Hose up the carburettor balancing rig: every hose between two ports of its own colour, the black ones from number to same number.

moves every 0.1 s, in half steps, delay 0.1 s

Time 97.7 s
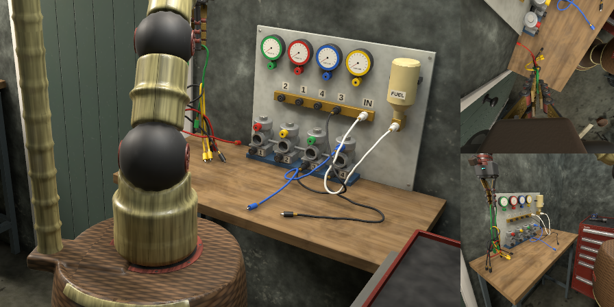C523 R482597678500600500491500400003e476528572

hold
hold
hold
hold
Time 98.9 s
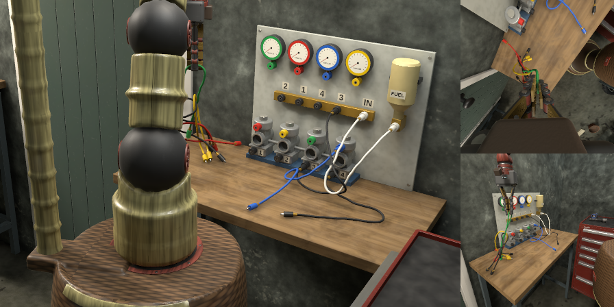C523 R481608655500600501501501400003e475515553

R509566423498480501500
R512570427500478500500
R514574432500478500500
R515576438500480500500
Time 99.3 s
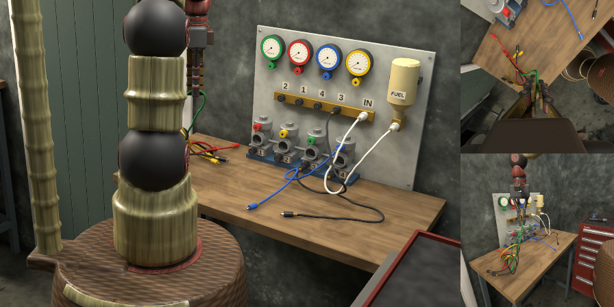C523 R482623640500600501515501401003e475511544

R516580442498480501500
R517584446498478501500e509506510
R518584448500478500500e509510512
R518584450500480500500e510512514
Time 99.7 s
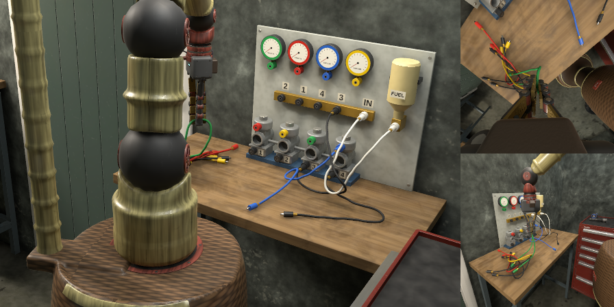C523 R485640629500600500530500405003e476512542

R519586447500480500500e511520518
R519584452500480500500e512522524
R519586454500482500500e514526529
R520586458500486500500e515528535
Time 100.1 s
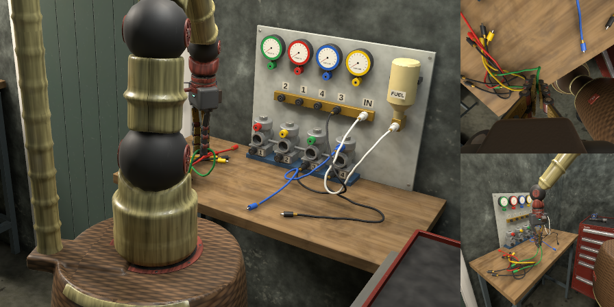C523 R489657620500600500543500410003e478514545

R521584460502488499500e518532537
R519578462502490499500e515530535
R514564467
R511542479
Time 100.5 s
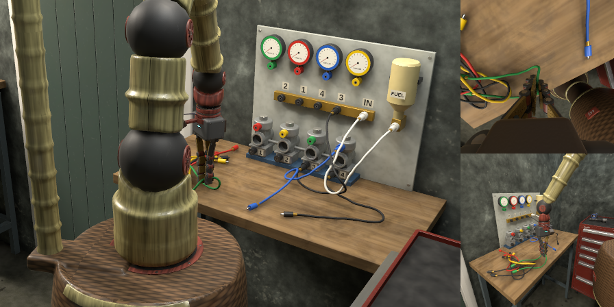C523 R492673613500600500549500413003e481520551

R505520488
R502506493
hold
hold
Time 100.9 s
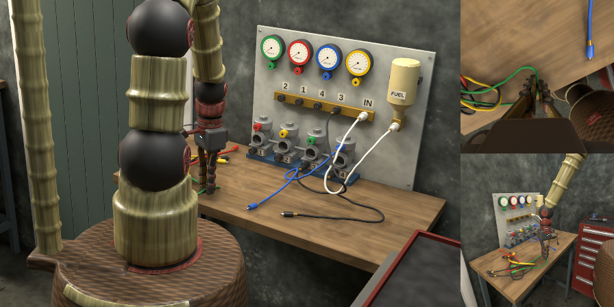C523 R494679610500600500550500413003e482522553

hold
hold
R501498502
hold
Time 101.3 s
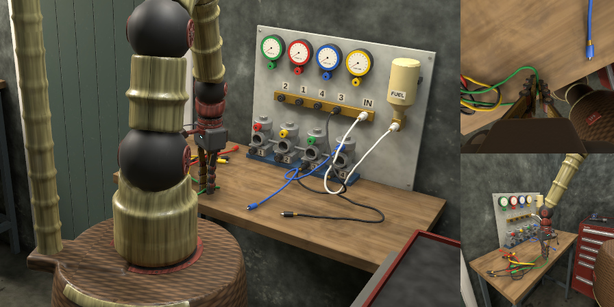C523 R494679610500600500550500413003e482522553

hold
hold
hold
hold
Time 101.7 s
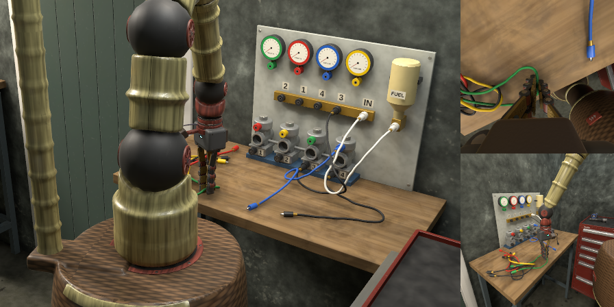C523 R493679611500600500550500413003e482523553

R521496484
R541494473
R558492460
R562490459
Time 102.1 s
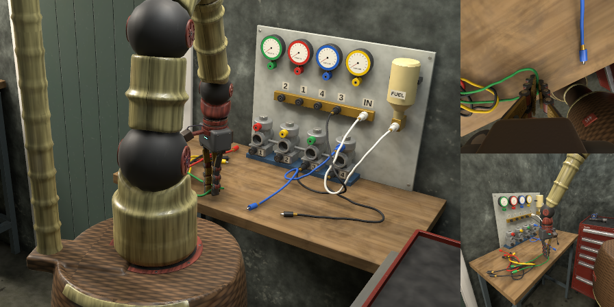C523 R497679609500600500550500413003e484522552

R563488457
R564486459
R564484459
R564482459
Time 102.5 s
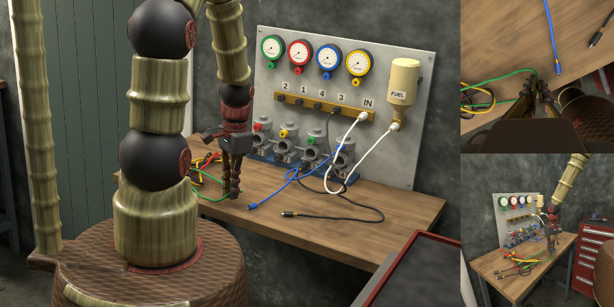C523 R511677600500600501550501413003e490520546

R562480459
R560480462
R552482468
R539484475
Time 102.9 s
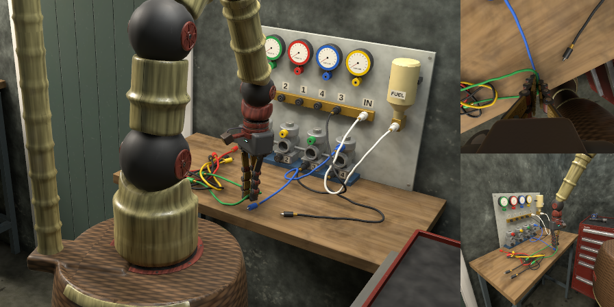C523 R524673592500600501550501413003e495518540

R521490484
hold
hold
hold
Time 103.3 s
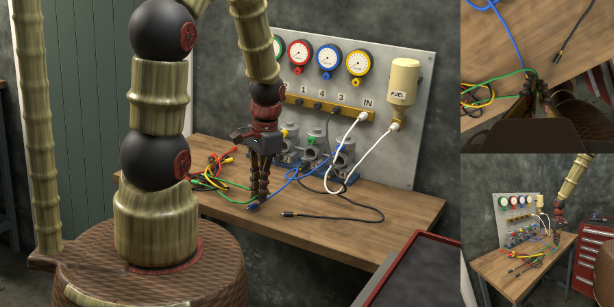C523 R528672589500600500550500413003e497517538

R499496498
hold
hold
hold
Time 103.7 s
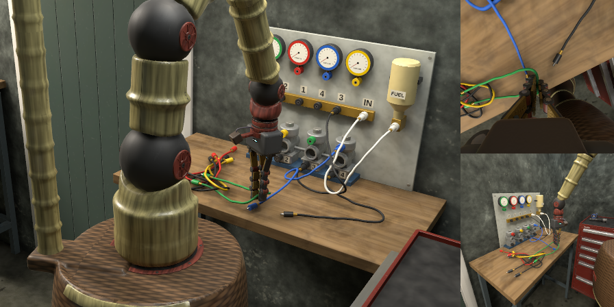C523 R528672589500600500550500413003e497517538

hold
hold
hold
hold
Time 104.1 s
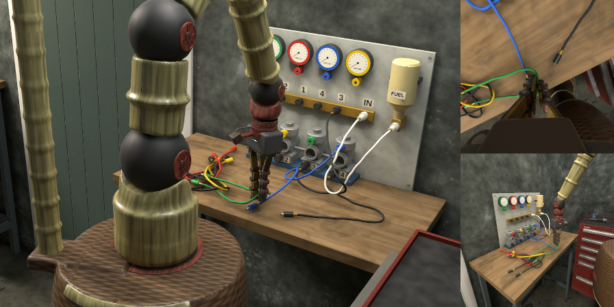C523 R528672589500600500550500413003e497517538

hold
R507502496500516500500
R513506493500536500500
R513506493500560500500
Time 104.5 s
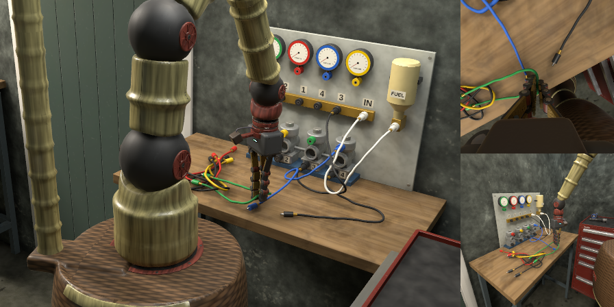C523 R528672589500600500547500412003e497517538

R507502496500576500500
R503498497499586498500
R501498498499586498500
R501498498499586498500
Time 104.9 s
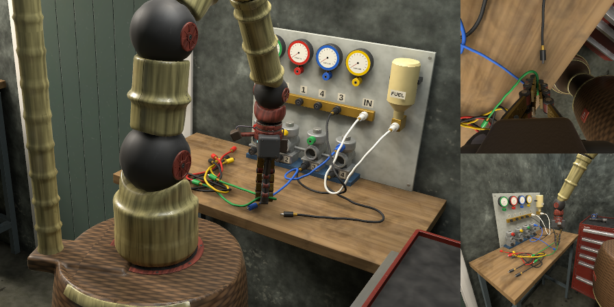C523 R530674588500600500493500400003e499518539

R503500495502584499500
R507504494502568499500
R510506491500548500500
R509504494500524500500
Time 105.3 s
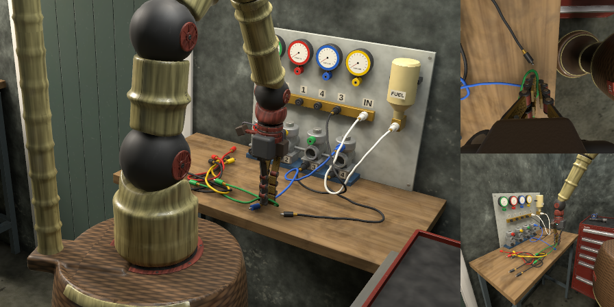C523 R531675588500600500444500417003e499518538

R505500497
R499498498499502498500
hold
hold
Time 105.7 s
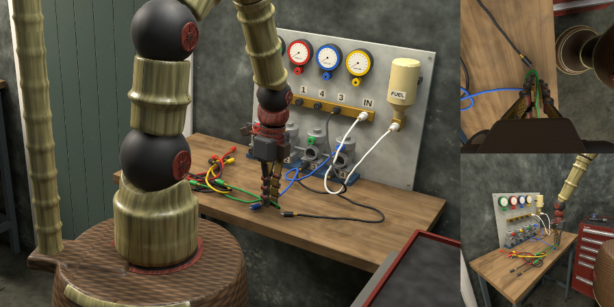C523 R532675588500600500438500421003e500519539

R499496498
hold
hold
hold
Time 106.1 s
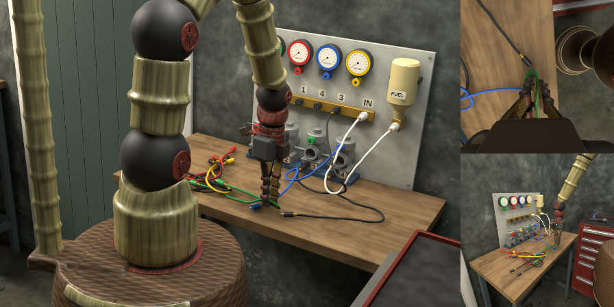C523 R532675588501600500438500421003e500519539

hold
hold
hold
hold
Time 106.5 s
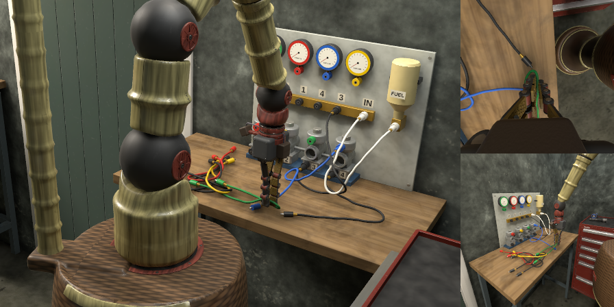C523 R532675588501600500438500421003e500519539

hold
hold
hold
hold
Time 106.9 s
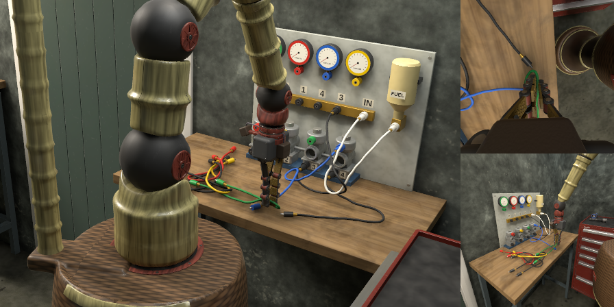C523 R532675588501600500438500421003e500519539

hold
hold
R499498498500500500520
hold
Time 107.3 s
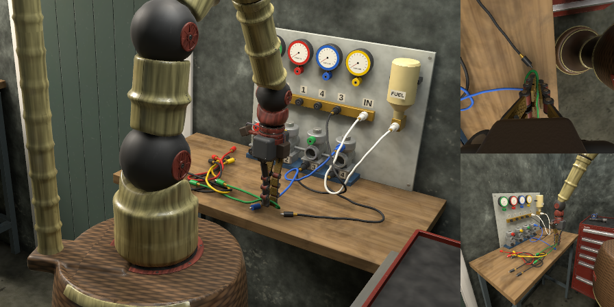C523 R532675588501600500438500421003e500519539

hold
hold
hold
hold
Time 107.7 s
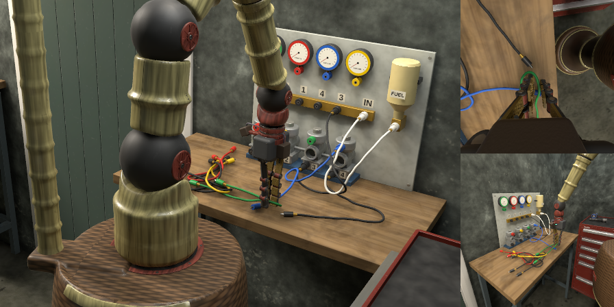C523 R532675587501600500438500421017e500519539

hold
hold
R496488501
R491464506
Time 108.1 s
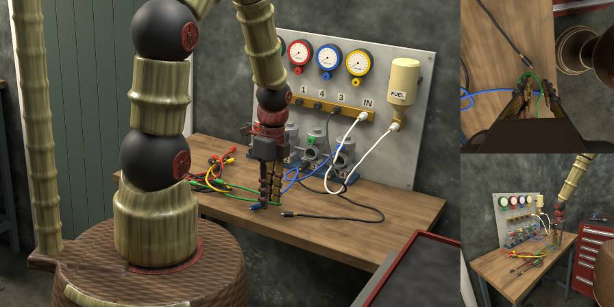C523 R532675587501600500438500421024e500519539

R486448516500488500500
R478452526500460500500
R472470534500434500503
R474484536500420500500
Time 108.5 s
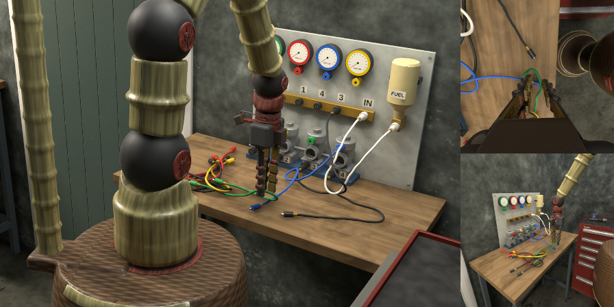C523 R529667591501600500453500412024e496515536

R477488531499416498500
R478490526499414498500
R479492524502414499500
R481494521502414499500
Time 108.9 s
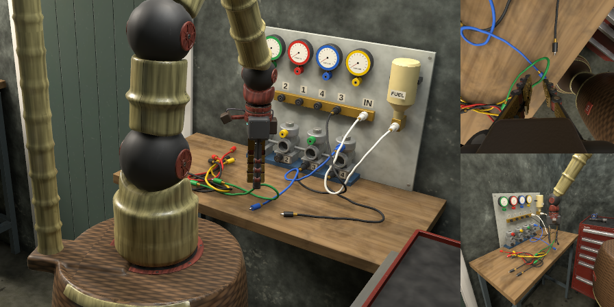C523 R524665598503600500509500400027e493515538

R483494521502416499500
R481494521502416499500
R481494521502416499500
R483494521502414499500
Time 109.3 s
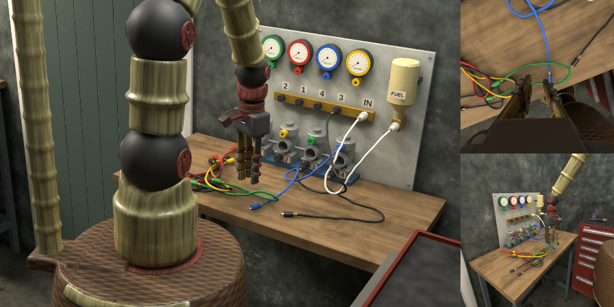C523 R521665602503600502557500418027e491515539

R485494520502414499500
R483494521502414499500
R483494521502416499500
R483494521502416501500
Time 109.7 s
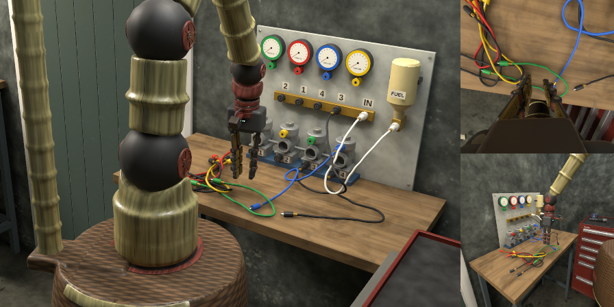C523 R517664608501600505596500471027e490515541

R483494523502416501500
R481494523502414501500
R480496526504414501500
R476500529502414501500
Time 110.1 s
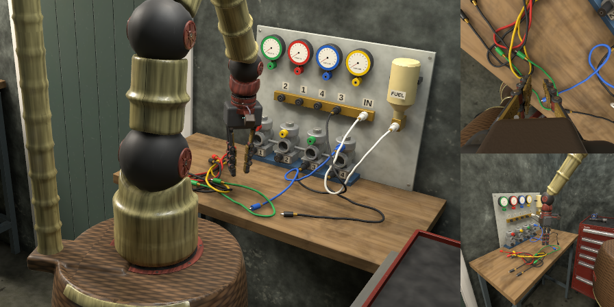C523 R513663613498600506596500530027e489516543

R476506529502420501500
R478516528502434501500
R483524521502454501500
R487526514
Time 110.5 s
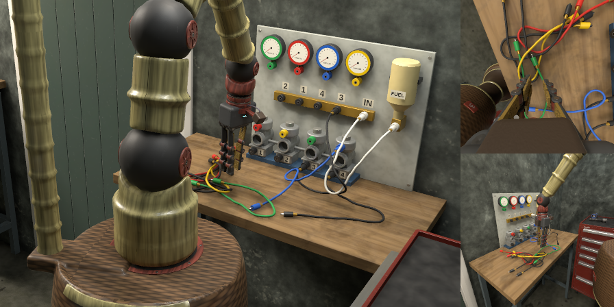C523 R509665618495600505572500569027e489519547

R491520506501494502500
R495512503
R498504501
R500500500502500499500
